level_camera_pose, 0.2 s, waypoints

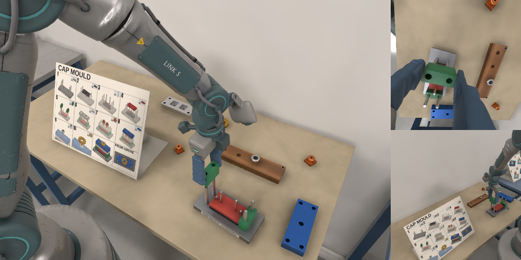R 18 603 499, 7 99 9, 62 -11 77, 58. Base. Camera 758, -4 69 72, 100 6 0
R504651375507599509562489577058 B500500500

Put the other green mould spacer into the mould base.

R505652374507599508562489577048 B501500500
